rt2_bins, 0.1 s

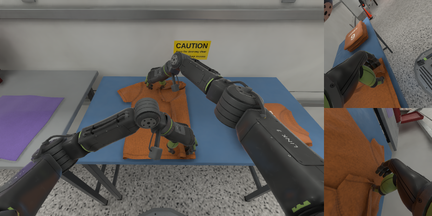R 694 30 793, 42 -1 -91, 4 100 0, 37, tips 15 21 125, 21 73 125, 4 72 125, -12 73 122, -28 75 109. L 344 -65 785, 0 0 -100, -5 100 0, 36, tips 15 -21 124, 21 -73 125, 4 -72 125, -13 -72 122, -28 -75 109. Base. Head 0 47. Camera 103 0 1270, 68 0 -73, 0 -100 0

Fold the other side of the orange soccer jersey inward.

0 128 128 131 128 128 128 157 128 128 128 128 128 128 128 128 128 128 128 128 128 128 128 128 131 128 128 128 128 158 128 128 128 128 128 128 128 128 128 128 128 128 128 128 128 128 128 128 128 128
